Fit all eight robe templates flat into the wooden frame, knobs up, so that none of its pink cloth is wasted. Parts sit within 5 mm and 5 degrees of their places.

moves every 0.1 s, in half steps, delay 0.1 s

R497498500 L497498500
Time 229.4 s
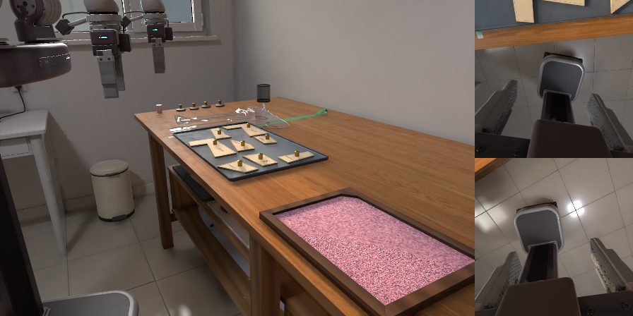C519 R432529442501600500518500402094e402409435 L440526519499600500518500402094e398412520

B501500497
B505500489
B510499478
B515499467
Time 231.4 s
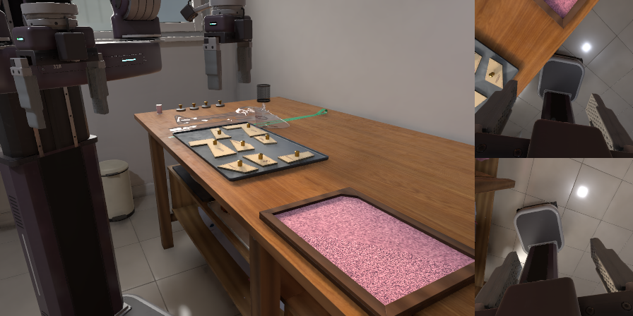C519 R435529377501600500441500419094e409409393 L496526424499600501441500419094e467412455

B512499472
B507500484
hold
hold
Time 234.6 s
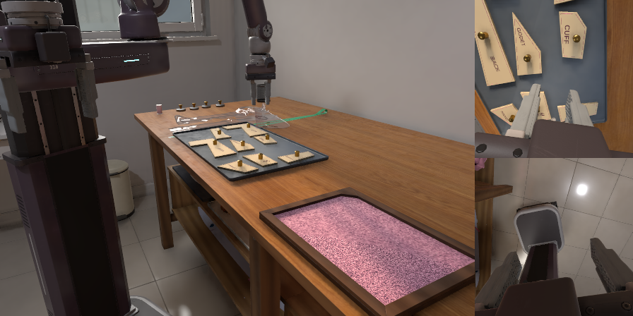C519 R433529373501600500437500422094e408409390 L517559544500600499598500519036e493439525

L487534613503438500500
L486536611503440500500
L484538610503440500500
L481540610503440500500
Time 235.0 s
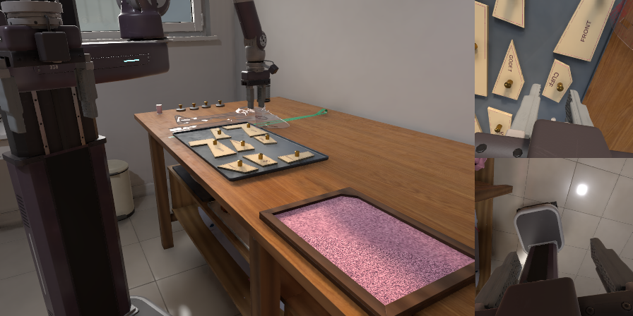C519 R433529373501600500437500422094e408409390 L514567567500600499580501559036e489451538

L481542610503440500500
L483546606503440500500
L482548600503440500500
L484544583503440500500
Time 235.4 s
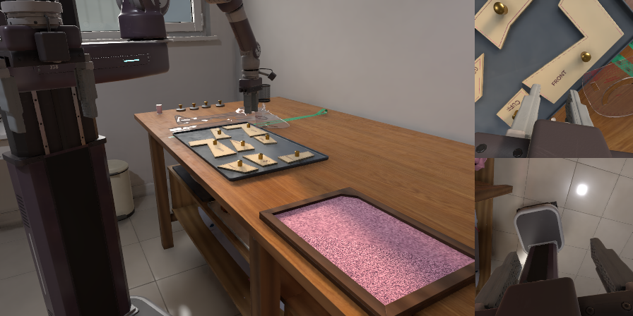C519 R433529373501600500437500422094e408409390 L510578591499600498543502590036e484470548

L488536564504442498500
L492526541504454498500
L494516524503470500500
L499506510501484499500
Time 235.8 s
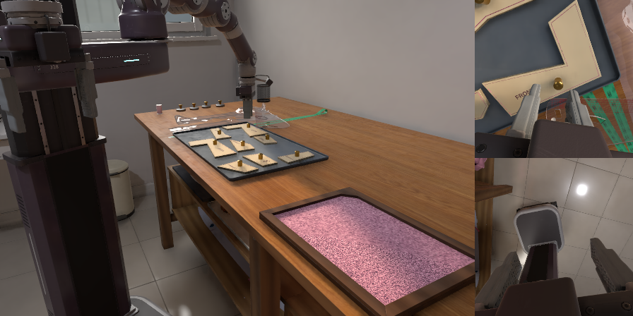C519 R433529373501600500437500422094e408409390 L509583599499600499515501599036e481483551

hold
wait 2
L499498499
hold
L499496499
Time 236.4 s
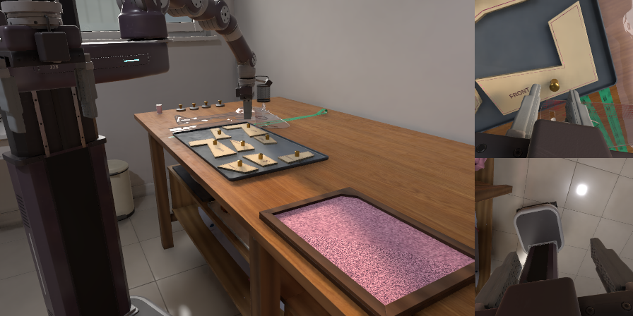C519 R433529373501600499437500422094e408409390 L509583599500600499514500599036e481484551

L500496497
hold
hold
hold
L499506499
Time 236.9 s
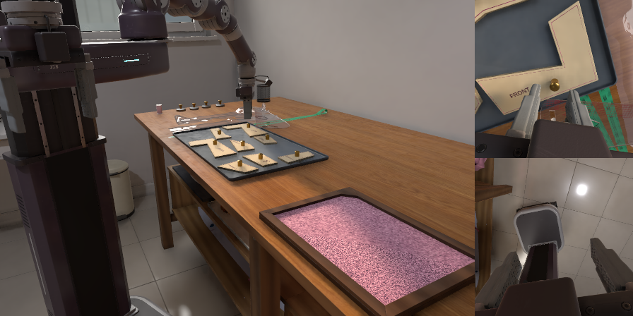C519 R433529373501600499437500422094e408409390 L509583599500600500514500599036e481484551

L499516499
L500526500
L500530500
L500530497
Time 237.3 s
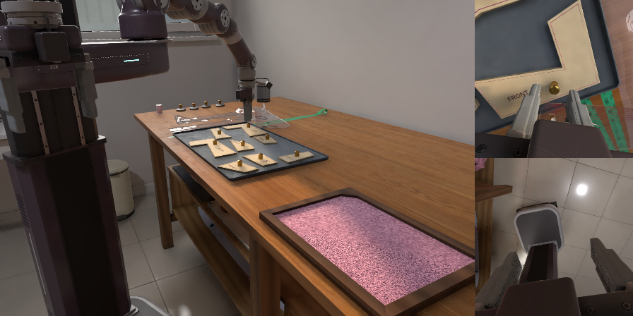C519 R433529373501600500437500422094e408409390 L509587599500600499514501599036e480491550

L500524497
L499516499
L499508499
hold
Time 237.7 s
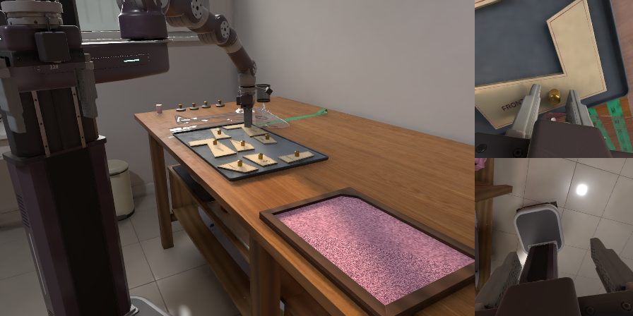C519 R433529373501600499437500422094e408409390 L509592599500600499514501599036e480497549

hold
L499498499
L499498499500500500464
hold
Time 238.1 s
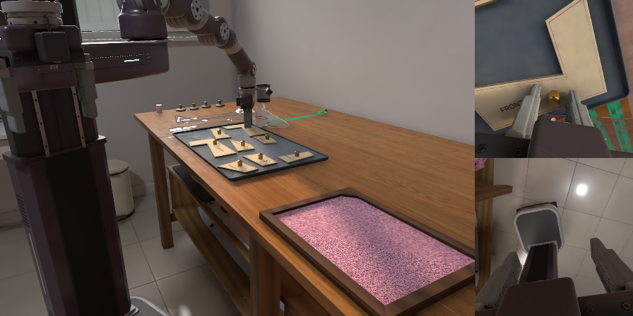C519 R433529373501600499437500422094e408409390 L509592599500600499514501599015e480497549

hold
hold
hold
hold
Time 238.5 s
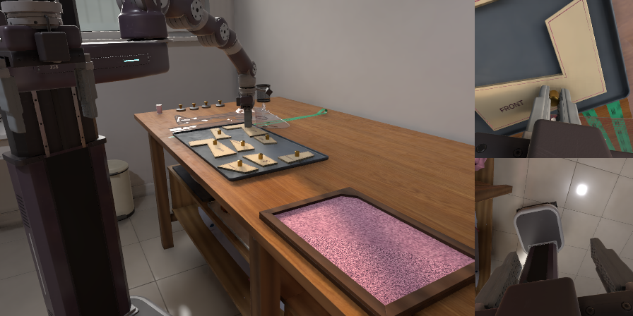C519 R433529373501600499437500422094e408409390 L509592599500600499514501599014e480497549

hold
hold
hold
hold
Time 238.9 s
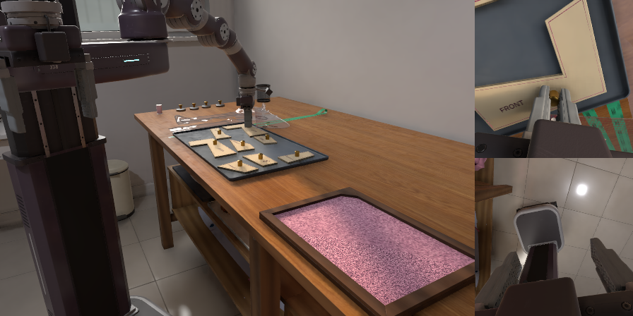C519 R433529373501600499437500422094e408409390 L509592599500600499514501599014e480497549

hold
L498480496
L498462493
L503444473
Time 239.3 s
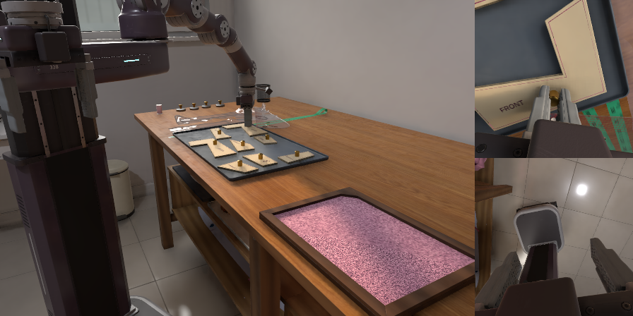C519 R433529373501600499437500422094e408409390 L509589599500600500514500599014e480491550

L506438443500502500500
L508448413500510500500
L510468393499522501500
L511486383497536503500
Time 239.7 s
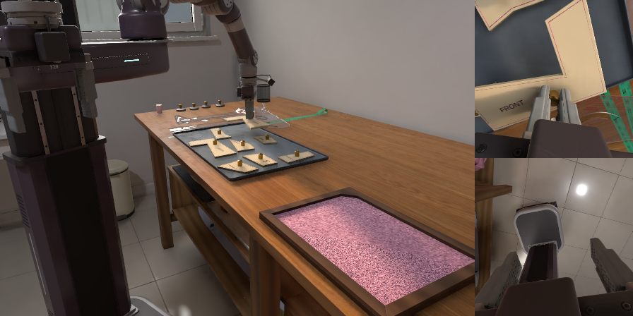C519 R433529373501600499437500422094e408409390 L511580584501600501522499598014e485468546

L514494383499546501500
L513498385499550501500
L513498385499552501500
L511498383497552500500
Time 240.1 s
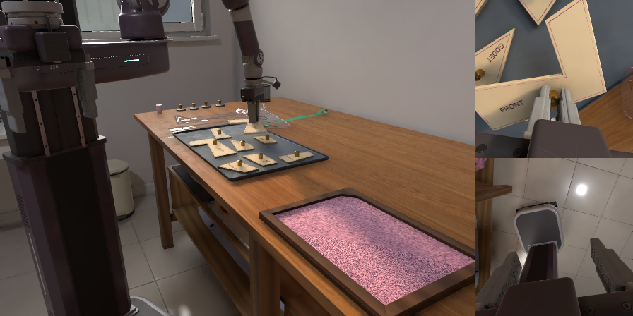C519 R433529373500600499437500422094e408409390 L514579557500600501558499582014e492459537

L511498383497552500500
L513498385499552501500
L513498385499552501500
L513500385497552500500
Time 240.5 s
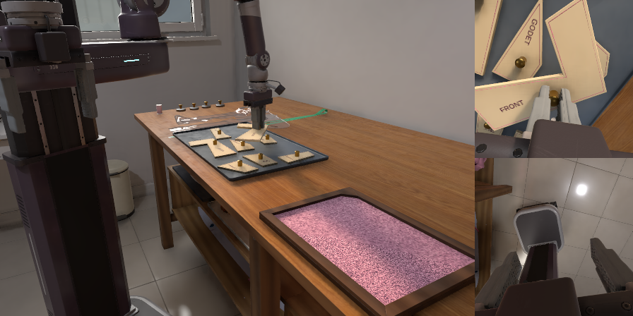C519 R433529373500600499437500422094e408409390 L517579537500600501581500559014e500455524

L511500383499552499500
L513498385499552499500
Re499500501 L511498383500552500500e538494419
L511498383499552501500
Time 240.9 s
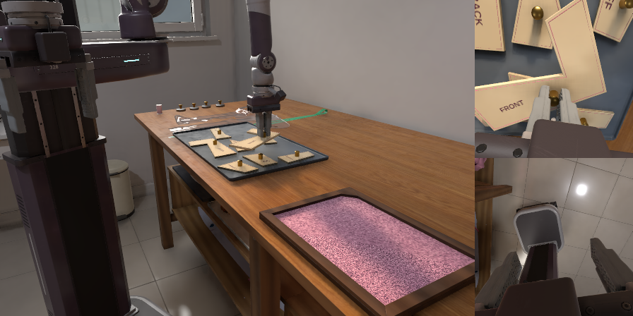C519 R433529373500600499437500422094e408409390 L519579513500600501597500526014e507453508

L513500385499552501500
Re501500499 L513500385500552500500e512502403
L512498382500552500500
L510498382500552500500
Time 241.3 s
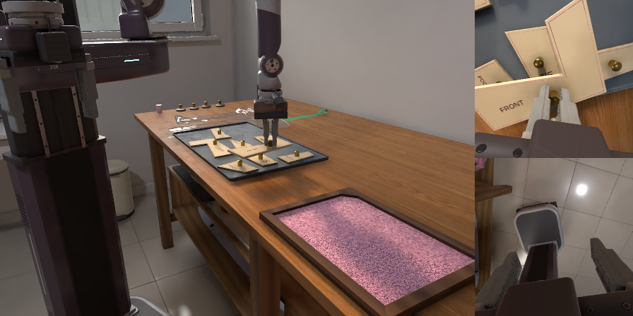C519 R433529373500600499437500422094e408409390 L523579490500600501599500489014e510453489

L510498382499552499500
L508498383499552499500
L510498385499552501500
L511498383499552501500
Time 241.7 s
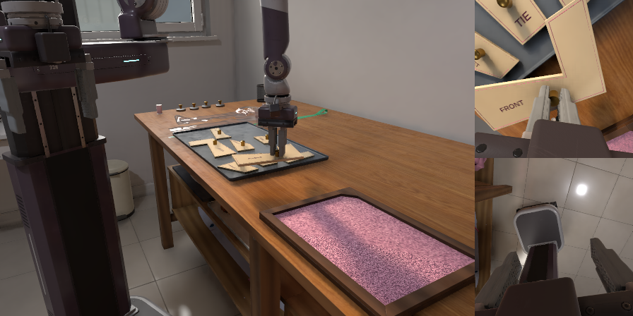C519 R433529373500600499437500422094e408409390 L525579466500600501589501454014e511453469

L511498383497552500500
L511498383499552499500
L512498382499552499500
L512498382497552500500
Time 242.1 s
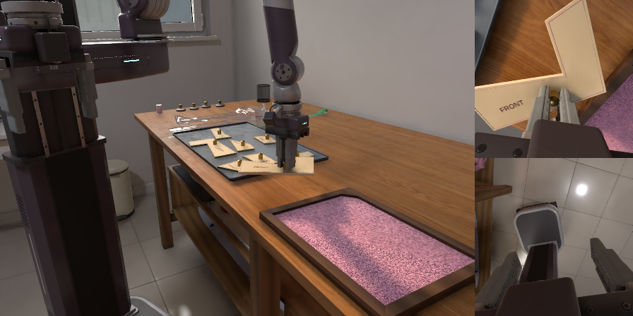C519 R433529373501600499437500422094e408409391 L528579442500600501566500425014e507455452

L511498383497554500500
L513498385499554499500
L513496385500552500500
L513496385499552501500
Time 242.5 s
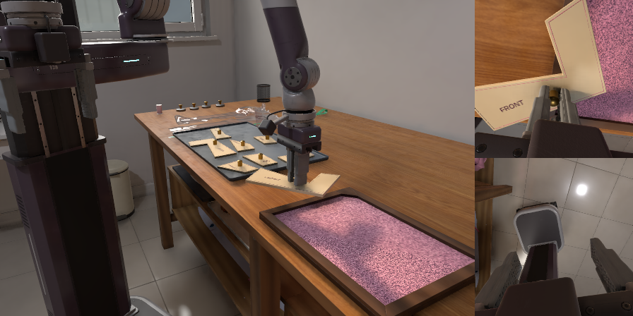C519 R433529373501600500437500422094e408409391 L531579419500600501534501406014e503461439

L511498383497552500500
L511502386499552499500
L510506393499550499500
L509518416497540500500
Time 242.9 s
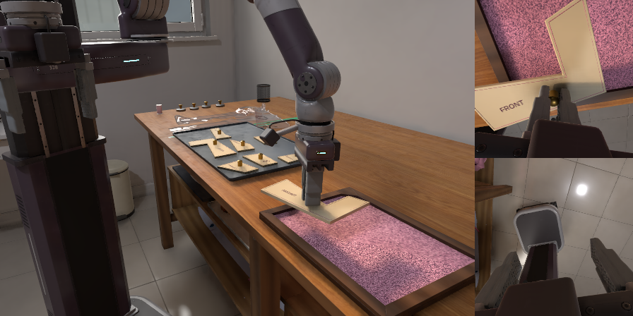C519 R433529373501600500437500422094e408409391 L533580396500600501498501400014e499471429

L507528442497526500500
L503528470497514497500
L501522490
L500512500
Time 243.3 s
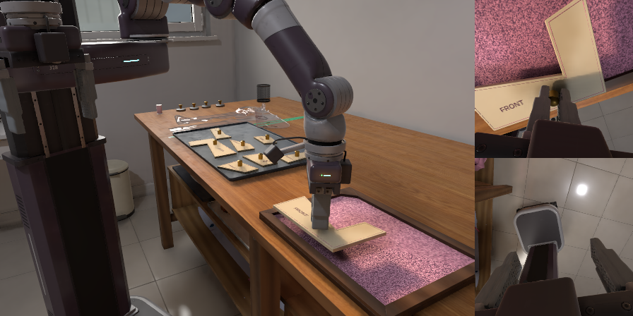C519 R433529373501600500437500422094e408409391 L535586388500600500485500401014e497482426

hold
hold
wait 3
L497496503
hold
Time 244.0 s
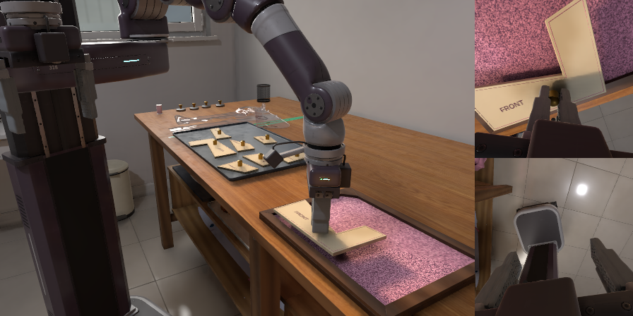C519 R433529373501600500437500422094e408409391 L535586388500600500485500401014e497483426

hold
hold
L499500504501500501500
L500502508502500504500
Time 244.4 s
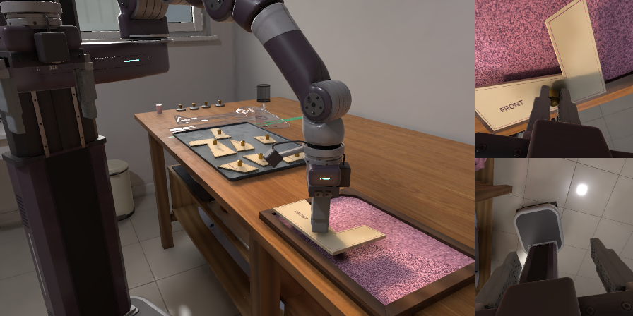C519 R433529373501600500437500422094e408409391 L534586388500600500485500401014e498483426

L502502510
L502504510
L500508506
L497510503
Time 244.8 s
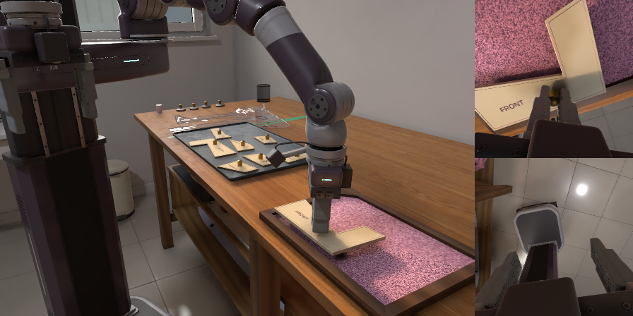C519 R433529373501600500437500422094e408409391 L535588390498600500485500401014e498485427

L499508501
L499506501
L499506501
L496504502500500500500
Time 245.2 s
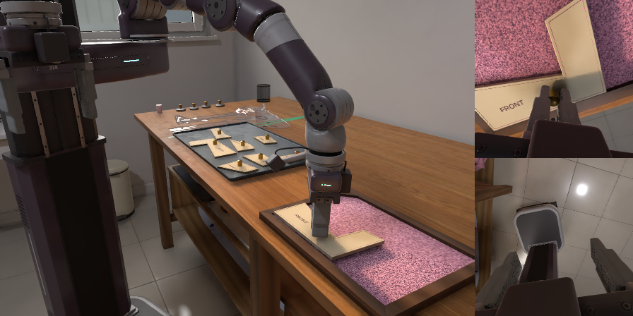C519 R433529373501600500437500422094e408409391 L535590390498600501485500401014e498487427

L493502502
L493502502
L496502502
L496502502
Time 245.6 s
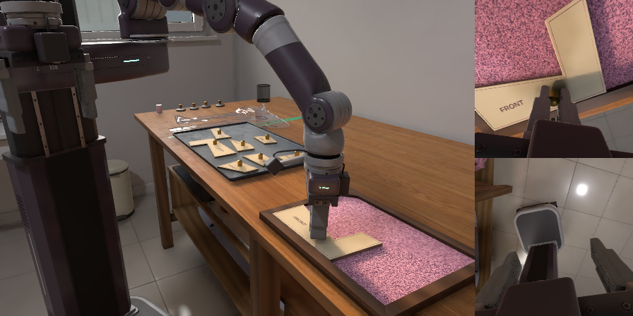C519 R433529373501600500437500422094e408409391 L534591390499600501485501401014e498488427

hold
hold
L499498501500500500500
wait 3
L499498501500500500522
hold
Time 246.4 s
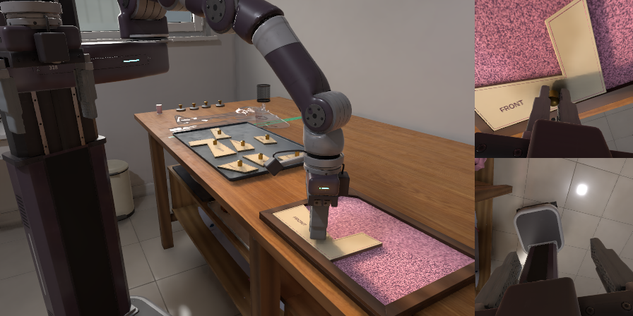C519 R433529373501600500437500422094e408409391 L534591390499600501485501401034e498488427

hold
hold
L499496501
L497484503
L497468506
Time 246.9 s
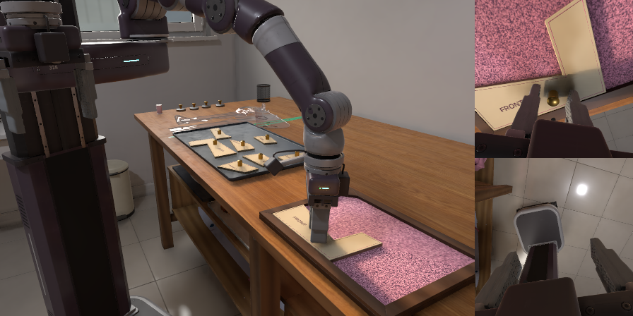C519 R433529373501600500437500422094e408409391 L534590390499600501485501401036e498487427

L496452529
L495444560
L493456591500502500500
L491474611
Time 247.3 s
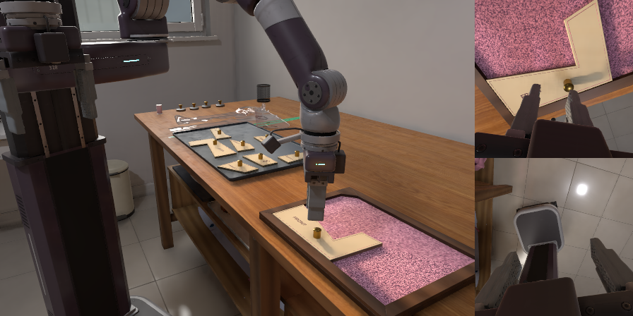C519 R433529373501600500437500422094e408409390 L533581400499600500485500401036e500470431

L492490619501504501500
L493496621501504501500
L492500622
L492500622503504500500
